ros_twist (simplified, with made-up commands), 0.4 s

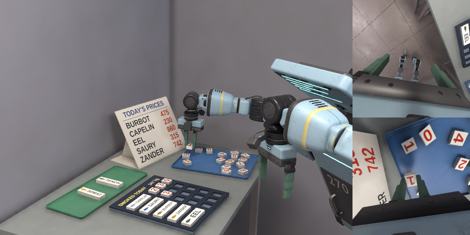R 341 -766 67, 1 -1 -100, -72 69 -1, 27. L 428 62 249, 0 0 -100, 0 -100 0, 110. Base. Camera 1025 956 741, -32 -90 -28, -94 33 0

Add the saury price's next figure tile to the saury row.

right_twist: {linear: {x: 0.137, y: 0.221, z: 0.015}, angular: {x: 0.02, y: 0.01, z: -1.11}}
right_gripper: {position: 0.021}
left_twist: {linear: {x: 0.000, y: 0.000, z: 0.000}, angular: {x: 0.00, y: 0.00, z: 0.00}}
left_gripper: {position: 0.110}
cmd_vel: {linear: {x: 0.000, y: 0.000}, angular: {z: 0.000}}
